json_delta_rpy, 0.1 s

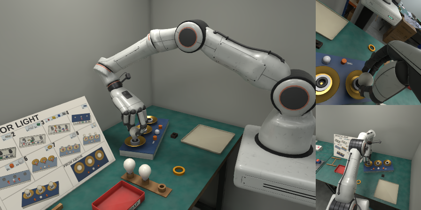R 631 -22 106, -1 -1 -100, -96 26 0, 35, tips 21 36 176, 34 90 178, 9 93 178, -14 60 80, -31 60 72. Base. Camera 151 775 594, 39 -84 -37, -91 -41 -1

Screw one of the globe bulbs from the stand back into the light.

{"arm": {"grip": 0.26, "thumb": {"thumb_x": -0.5, "thumb_y": -3.0, "thumb_z": 0.6}, "index": {"index_x": 0.4, "index_y": 2.3, "index_z": 0.6}, "middle": {"middle_x": 0.0, "middle_y": 1.9, "middle_z": 0.6}, "ring": {"ring_x": 0.3, "ring_y": -1.0, "ring_z": 0.5}}}
